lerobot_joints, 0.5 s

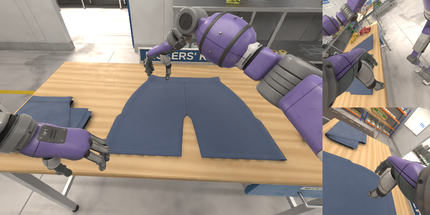R joints 100 37 -59 69 82 -68 -20, 657 -180 962, 0 0 -100, 71 71 0, 61, tips 15 9 124, 21 85 126, 4 85 125, -12 85 122. L joints 76 51 -47 126 93 -79 -31, 370 92 944, 0 0 -100, 9 100 0, 60, tips 15 -10 125, 21 -84 126, 4 -85 125, -12 -85 122. Torso joints 408. Base. Head -19 45. Camera 172 -27 1290, 67 -23 -71, -33 -95 0
{"right_j1.pos": 100.1, "right_j2.pos": 37.2, "right_j3.pos": -58.6, "right_j4.pos": 69.0, "right_j5.pos": 81.5, "right_j6.pos": -68.1, "right_j7.pos": -20.4, "right_grip.pos": 63, "right_thumb_x.pos": 15.2, "right_thumb_y.pos": 9.1, "right_thumb_z.pos": 124.3, "right_index_x.pos": 21.0, "right_index_y.pos": 84.5, "right_index_z.pos": 125.6, "right_middle_x.pos": 4.1, "right_middle_y.pos": 84.7, "right_middle_z.pos": 125.4, "right_ring_x.pos": -12.4, "right_ring_y.pos": 85.0, "right_ring_z.pos": 121.7, "left_j1.pos": 76.5, "left_j2.pos": 51.4, "left_j3.pos": -46.8, "left_j4.pos": 126.2, "left_j5.pos": 93.4, "left_j6.pos": -78.7, "left_j7.pos": -31.0, "left_grip.pos": 62, "left_thumb_x.pos": 15.1, "left_thumb_y.pos": -9.9, "left_thumb_z.pos": 124.6, "left_index_x.pos": 20.9, "left_index_y.pos": -84.4, "left_index_z.pos": 125.5, "left_middle_x.pos": 4.1, "left_middle_y.pos": -84.8, "left_middle_z.pos": 125.3, "left_ring_x.pos": -12.4, "left_ring_y.pos": -85.1, "left_ring_z.pos": 121.6, "t1.pos": 407.7, "forward.pos": 0.0, "left.pos": 0.0, "turn_left.pos": 0.0, "pan.pos": -19.0, "tilt.pos": 45.1}

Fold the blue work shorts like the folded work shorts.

{"right_j1.pos": 100.0, "right_j2.pos": 37.4, "right_j3.pos": -58.6, "right_j4.pos": 69.4, "right_j5.pos": 81.5, "right_j6.pos": -68.1, "right_j7.pos": -20.1, "right_grip.pos": 63, "right_thumb_x.pos": 15.2, "right_thumb_y.pos": 9.0, "right_thumb_z.pos": 124.3, "right_index_x.pos": 21.0, "right_index_y.pos": 84.7, "right_index_z.pos": 125.6, "right_middle_x.pos": 4.0, "right_middle_y.pos": 84.8, "right_middle_z.pos": 125.3, "right_ring_x.pos": -12.5, "right_ring_y.pos": 85.0, "right_ring_z.pos": 121.7, "left_j1.pos": 76.4, "left_j2.pos": 51.6, "left_j3.pos": -46.8, "left_j4.pos": 126.5, "left_j5.pos": 93.4, "left_j6.pos": -78.6, "left_j7.pos": -30.9, "left_grip.pos": 62, "left_thumb_x.pos": 15.3, "left_thumb_y.pos": -9.6, "left_thumb_z.pos": 124.6, "left_index_x.pos": 20.9, "left_index_y.pos": -84.7, "left_index_z.pos": 125.5, "left_middle_x.pos": 4.1, "left_middle_y.pos": -84.8, "left_middle_z.pos": 125.3, "left_ring_x.pos": -12.4, "left_ring_y.pos": -85.0, "left_ring_z.pos": 121.6, "t1.pos": 407.7, "forward.pos": 115.9, "left.pos": -45.9, "turn_left.pos": 1.5, "pan.pos": -19.0, "tilt.pos": 45.1}
